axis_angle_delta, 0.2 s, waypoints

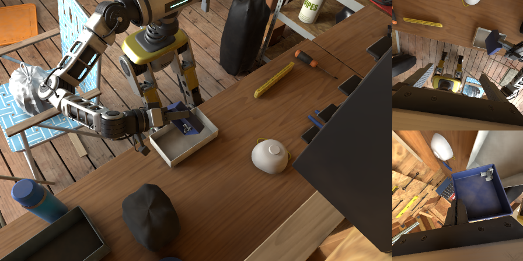R 444 -233 1056, 25 92 -29, -58 -9 -81, 2. L 340 -30 1297, 0 0 -100, 0 -100 0, 110. Camera 806 -531 1733, -37 37 -85, 63 78 6

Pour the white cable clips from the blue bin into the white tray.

right position: 0.7 -1.5 -0.4; rotation: 0.88 0.44 -0.18 8.3; gripper: 0.0
left position: 0.0 0.0 0.0
